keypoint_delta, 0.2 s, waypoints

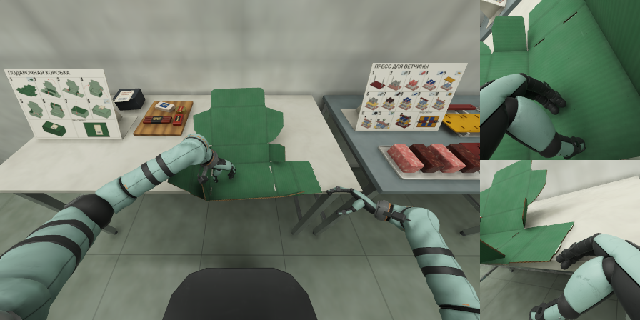R 339 541 244, -89 46 -4, -5 -1 100, 63, tips 13 1 104, 18 79 107, 7 74 105. L -65 528 336, -13 99 -6, -89 -14 -43, 44, tips 13 -11 105, 18 -68 105, 3 -68 105. Base. Head 0 43. Camera 1347, 0 78 63, 100 0 0

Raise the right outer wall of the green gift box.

R474519500500500515501502482t500519499i500493500m497497500 L501513497488496495496502497t500500500i502500501m500500500 B500500500
